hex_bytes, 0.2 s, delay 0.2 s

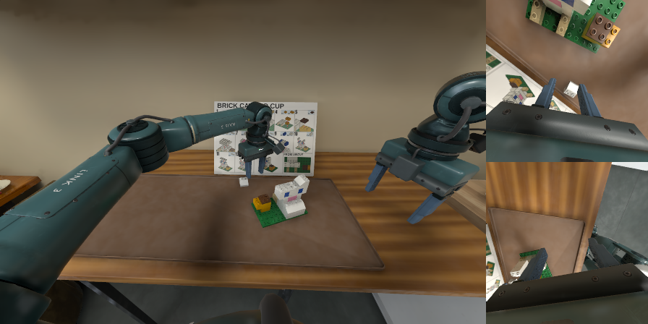R 316 263 237, 1 100 0, 32 0 -95, 80. L 42 360 456, -1 100 0, -86 -1 -50, 43. Base. Camera 441, 0 57 82, 100 0 0

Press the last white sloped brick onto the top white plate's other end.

80080080080080080046A7998688618048009289CE800800800
